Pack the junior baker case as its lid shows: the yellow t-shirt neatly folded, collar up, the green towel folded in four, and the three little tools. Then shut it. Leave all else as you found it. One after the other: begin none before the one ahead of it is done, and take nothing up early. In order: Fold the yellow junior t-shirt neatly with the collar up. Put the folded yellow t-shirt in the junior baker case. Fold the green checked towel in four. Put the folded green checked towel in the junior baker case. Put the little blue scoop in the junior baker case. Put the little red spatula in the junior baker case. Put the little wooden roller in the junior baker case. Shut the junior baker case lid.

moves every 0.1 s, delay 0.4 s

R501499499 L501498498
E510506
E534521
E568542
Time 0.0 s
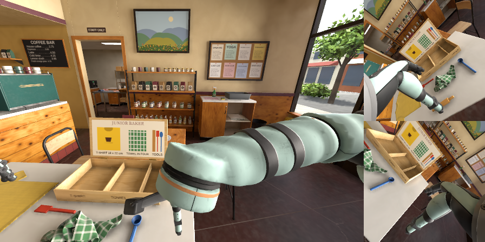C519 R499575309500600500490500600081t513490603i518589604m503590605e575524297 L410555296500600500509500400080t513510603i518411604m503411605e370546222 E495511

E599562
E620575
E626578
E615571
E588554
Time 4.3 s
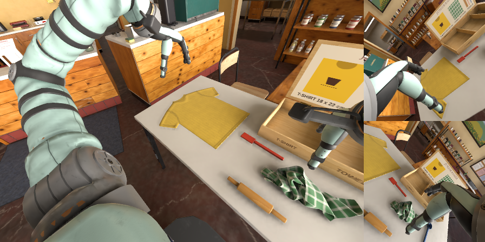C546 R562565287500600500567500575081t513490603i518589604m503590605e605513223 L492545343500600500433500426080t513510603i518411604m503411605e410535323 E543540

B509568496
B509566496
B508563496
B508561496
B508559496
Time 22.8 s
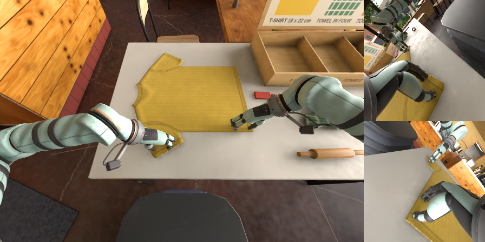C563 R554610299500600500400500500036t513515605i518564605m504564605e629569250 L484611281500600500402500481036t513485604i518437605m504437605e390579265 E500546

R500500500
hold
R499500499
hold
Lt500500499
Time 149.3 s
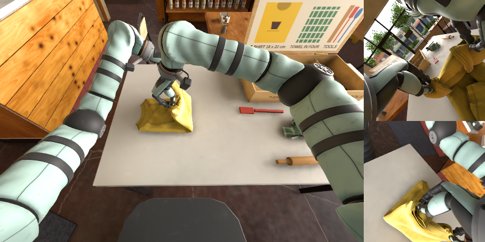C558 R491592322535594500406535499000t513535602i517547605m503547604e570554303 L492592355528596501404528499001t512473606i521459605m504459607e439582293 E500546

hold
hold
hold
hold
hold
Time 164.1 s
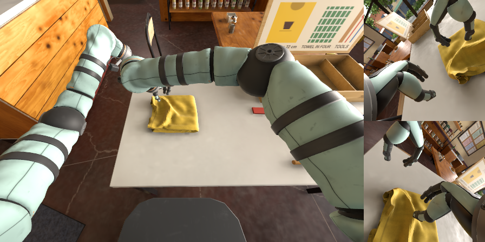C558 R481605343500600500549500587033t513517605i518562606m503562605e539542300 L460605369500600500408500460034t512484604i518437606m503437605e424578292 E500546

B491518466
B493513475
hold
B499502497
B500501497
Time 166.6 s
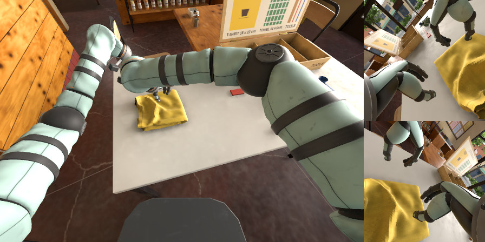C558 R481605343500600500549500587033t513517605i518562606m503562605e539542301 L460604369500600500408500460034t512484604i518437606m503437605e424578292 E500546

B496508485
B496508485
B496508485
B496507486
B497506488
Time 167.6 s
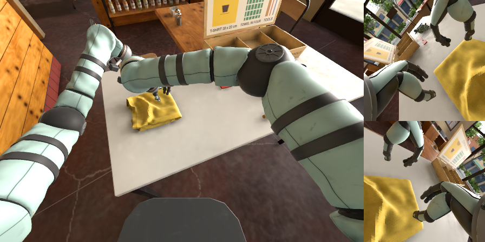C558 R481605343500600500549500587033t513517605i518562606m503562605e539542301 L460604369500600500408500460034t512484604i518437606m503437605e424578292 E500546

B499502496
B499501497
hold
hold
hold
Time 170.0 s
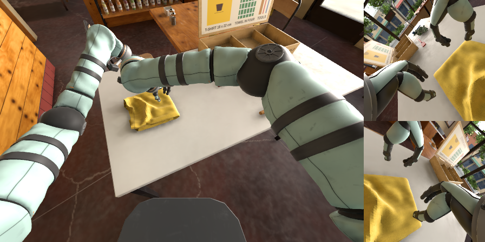C558 R481605343500600500549500587033t513517605i518562606m503562605e539542300 L460605369500600500408500460034t512484604i518437606m503437605e424578292 E500546

R510504495500503500500t500499500 L515502499500502500500
R512505496500504500500 L516503498500503500500
R513506496500505500500 L518505498501503500500
R513508495500505500500 L519507499501503500500
R512510495500505500500 L518510498500504500500
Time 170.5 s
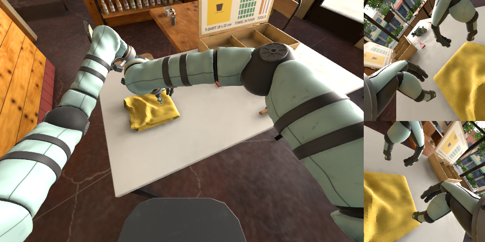C558 R484606342500600500552500586037t513514604i518564606m503564605e541542301 L465606369500600500408500462036t512485604i518437606m503436605e427578293 E500546

R511512497500506500500 L515511498500504501500
R508513498500505500500 L512512498500503501500
R505513498500503500500 L508512498500503500500
R504513499 L506513498
R504513499 L504514499
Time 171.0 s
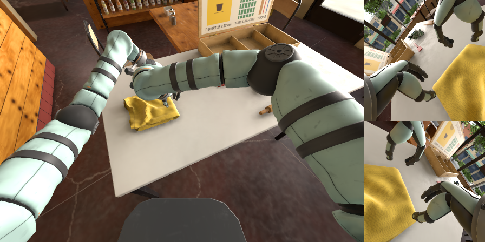C558 R490611340500600500559500581038t513514604i518564606m503565605e545543302 L474610369500600500405500468036t512485604i518437606m503436605e433578294 E500546

R503512499 L502514499
R502511499 L502513498
R502510499 L501511498
R501508499 L501509498
R501506498 L501507497
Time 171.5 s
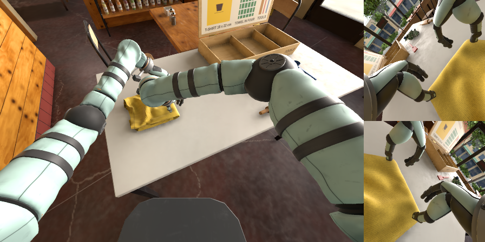C558 R493620340500600500563500577038t513514604i518564606m503565605e545548302 L478619369500600500404500472036t512485604i518436606m503436605e438579294 E500546

R501505498 L501506497
R501502499 L500503498
L500500498t501500500
hold
hold
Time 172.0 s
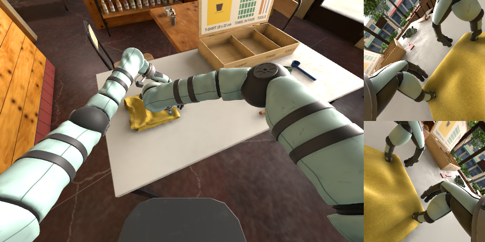C558 R493626340500600500563500577038t513514604i518564606m503565605e544552302 L479626369500600500404500472036t512485604i518436606m503436605e439580294 E500546

hold
R500500499
hold
L500500498
R501500499
hold
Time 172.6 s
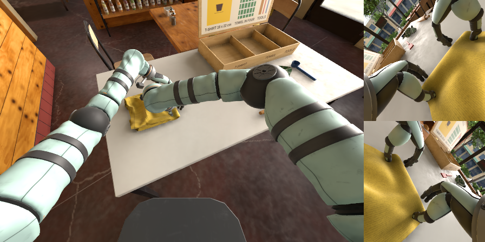C558 R493626340500600500563500577038t513514604i518564606m503565605e544553302 L479627369500600500404500472036t512485604i518436606m503436605e440580294 E500546

Rt499500500
hold
L501500498t501501501
R501500499
L500500498
Lt502500500
R501501499
hold
R501500499t500499500
hold
Lt501501500
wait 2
Rt500504500i500494500m500495500 Lt500495500i500506500m500505500
Rt500505500
Ri500494500m500495500 L500499498i500506500m500505500
Rt500504500i500494500m500495500 Lt500495500i500506500m500505500
R501500500t500504500i500494500m500495500 L501500498t500495500i500506500m500505500
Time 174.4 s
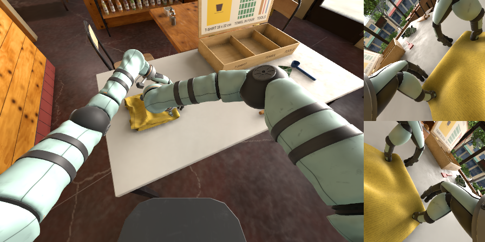C558 R493627340500600500563500577038t513514604i518564606m503565605e544553302 L479627369500600500404500472036t513485604i518436606m503436605e440580294 E500546

Rt500504500i500493500m500495500 Lt500495500i500506500m500505500
Rt500505500i499493499m500495500 Lt500494500i500507500m500506500
Rt500505500i499493499m500495500 Lt500494500i500507500m500506500
Rt500506500i500493500m500495500 Lt500493499i500508499m500506499
Rt500506500m500495500 Lt500497499i500508499m500506499
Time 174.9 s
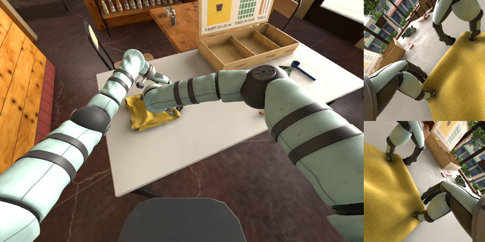C558 R493627340500600500563500578027t513517604i518555606m503557605e544553302 L478627369500600500404500472024t512481605i518445606m503444605e440580294 E500546

Rt500507500i500493500m500495500 L501499498i500508499m500506500
Rt500508500i500492499m500495500 Li500507499m500505500
Rt500508499i500492498m500494500 L500500498i499507498m500506500
Rt500504499m500494500 Lm500507499
Rm500494500 Lm500507499
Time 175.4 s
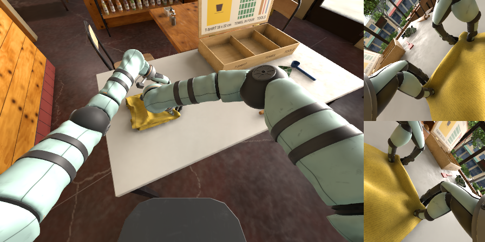C558 R493627340500600500563500578015t513521605i518547606m503549605e544553302 L479627369500600500404500472013t512478605i518454606m503452605e440580295 E500546

Rt500506499m500499499 Lt501493499m500502498
R501500499t500513497i498492497m501498498 Lt501486497i499508497m501503497
Rt501519495i498489495m501496497 Lt502480495i499511495m501505497
Rt502521493i498487494m501495497 Lt502481495i499511495m501506497
hold
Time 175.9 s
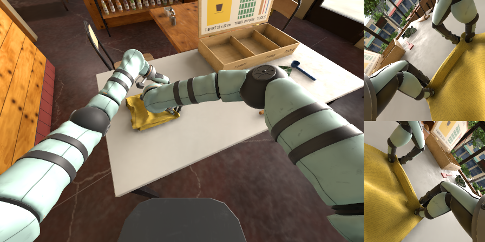C558 R493627340500600500563500577006t513523605i519542605m503542606e544553302 L479626369500600500404500472008t512479605i518459605m503458606e440580294 E500546

Rm500495497
R501501499i499487494 L500500499t502482494i501511495m500506497
hold
hold
L500500498t501481494m500507497
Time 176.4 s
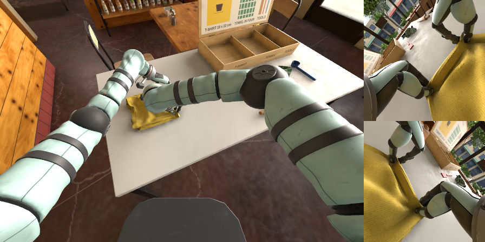C558 R493627340500600500563500577002t513527605i517540605m504541605e544553302 L479626369500600500404500472003t513476605i515461604m504459605e440580294 E500546

hold
hold
R501500499 Lm500507497
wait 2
Lt501480494
hold
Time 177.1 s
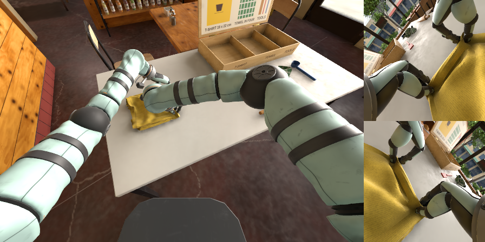C558 R493627340500600500563500577002t513527605i517540605m504541605e544553302 L479626369500600500404500472002t514476605i520461604m504460606e440580294 E500546

hold
Lm502507497
R500499499 L499498498
R500496498 L498496497500500499500m501507496
R499494498501500499500 L498494497
R498492498 L498492497501500499500
R498491498501500499500 L498491497501500499500
R499491498501500498500 L498490497501500498500
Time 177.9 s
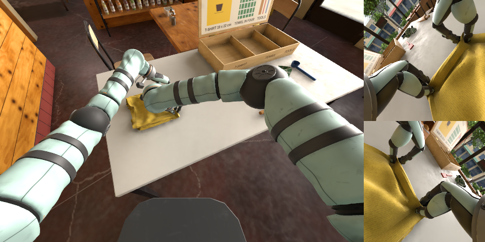C558 R493627340500600500563500577002t513527605i517540605m504541605e544553302 L479626369500600500404500472002t514476605i520461604m505460606e440580294 E500546

R499490497 L498489497
R498489497500500499500 L497489497500500499500t500480493
R497489498501500498500 L497488497501500498500
R497488498501500498500 L497487497501500498500
R497486497501500498500 L496487497501500498500
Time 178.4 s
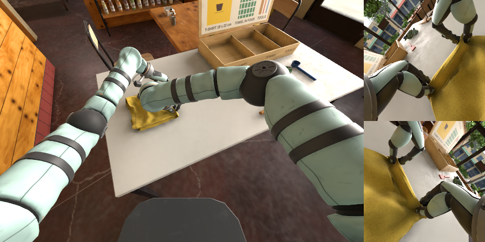C558 R492623340502600501563498577001t513527605i517540605m504541605e543550301 L478623368502600501404503472002t514475605i520461604m505461606e437582293 E500546

R497485496501500498500 L496486496501500498500
R495485497501500498500 L496484496500500497500
R495484497501500498500 L494483496501500497500
R494483496501500498500 L493483495
R492482495501500497500 L493483495501500498500
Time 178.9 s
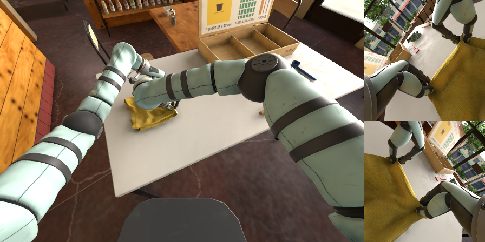C558 R491617339505600503563494577001t513527605i517540605m504541605e541546301 L476617368505600503404506472002t514475605i520461604m505461606e434583292 E500546

R491482494 L492481495
R491481494501500498500 L491481495501500497500
R491480494501500497500 L490480495501501497500
R491480494501500497500 L491480494501501497500
R492480495501500498500 L492479494501500498500
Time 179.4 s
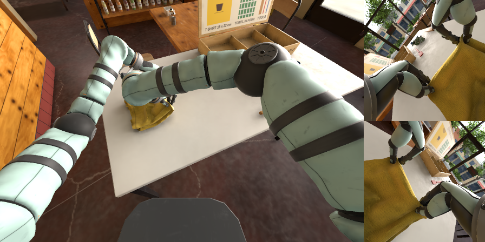C558 R487609338510599505563490577001t513527605i517540605m504541605e536541299 L472608366510599505405511472002t514475605i520461605m505461606e429583291 E500546

R493479495501500498500 L492479495500500498500
R495478496501500498500 L494479496500500498500
R497478497501499499500 L496478497500499499500
R499478497500498500500 L496478497
R500478497 L496478496500499500500
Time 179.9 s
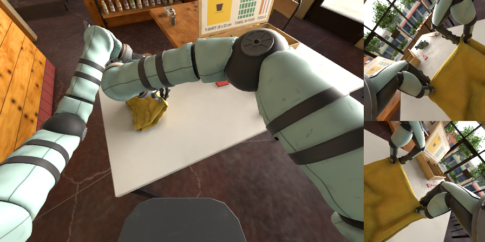C558 R482599335515599506562486577001t513527605i517540605m504541605e530534296 L467598364514599507405516472002t514475605i520461605m505460606e423582290 E500546

R500479498499499501500 L497479496500498500500
R499480497499498501500 L497480497499498501500
R500481497 L498480497
R500481498500499500500e502495499 L498481497500499500500
R500482498500499500500e502498500 L499482497500499500500
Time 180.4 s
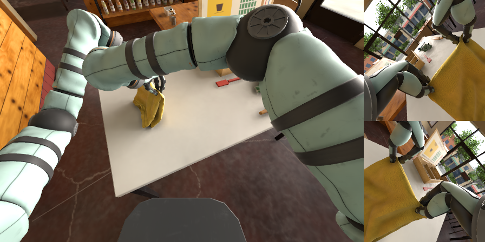C558 R480587334516598507561484578001t513527605i517540605m504541605e529527294 L464587362516598507406518471002t514475605i520461605m505460606e419578291 E500546

R501483497500499500500e502493498 L499483497499499500500
R501484497500499500500e500489496 L499484497
R501485497500499501500e499489496 L500485496500499501500e500496502
R501486498e500492497 L500486497
R501486499500499500500 L500486499500499500500
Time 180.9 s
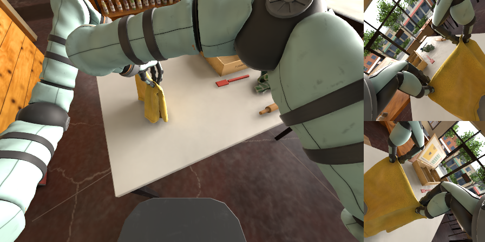C558 R479577333515599507559486580001t513527605i517540605m504541604e530522294 L462577361515599507407516468002t514475605i520461605m505460606e417572292 E500546

R501488498499499500500 L501488498
R502489497 L501489497500499500500
R502490498 L501490498
R501491498500499500500 L500490498
R501491498 L500491498
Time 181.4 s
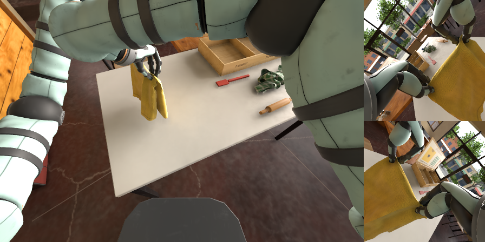C559 R479570333514599507557486581001t513527605i517540605m504541604e530515291 L462570360514599506407516466002t514475605i520461605m505460606e416568293 E500546

R501491498 L501492499500499501500
R502493499 L502493499
R502496499 L502495498500500500500
hold
hold
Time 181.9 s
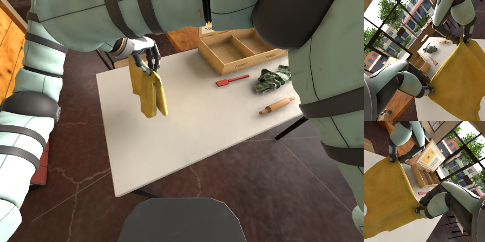C559 R479565332514599506556487582001t513527605i517540605m504541604e531512290 L461565360514599506407516465002t514475605i520461605m505460606e415565294 E500546

hold
hold
hold
hold
hold
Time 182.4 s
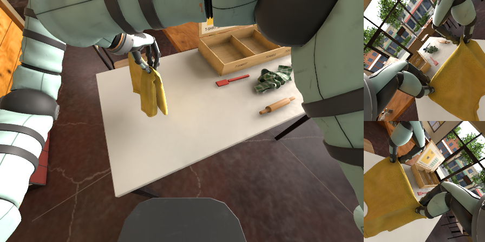C559 R479564332514599506556487582001t513527605i517540605m504541604e531512290 L462564359514599506408515465002t514475605i520461605m505460606e415564294 E500546

hold
hold
hold
hold
hold
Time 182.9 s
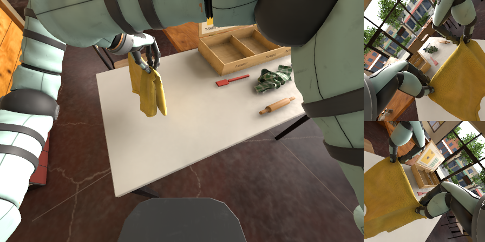C559 R479564332514599506556487582001t513527605i517540605m504541604e531512290 L462564359514599506408515465002t514475605i520461605m505460606e415564294 E500546

hold
hold
R504497500501497501500 L502497500501498500500
R506495502503495501500 L503496501502496500500
R508495503502496500500 L504496501502495500500
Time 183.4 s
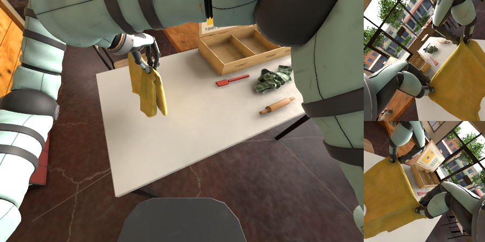C559 R479564332514599506556487582001t513527605i517540605m504541604e531512290 L462564359514599506408515465002t514475605i520461605m505460606e415564294 E500546

R509496503501496499500 L504496501502496499500
R509495504501495499500 L505495501501496498500
R509495504501495499500 L505494501501495499500
R511494505501495498500 L506493501502494499500
R513493506502494498500 L506493502502494498500
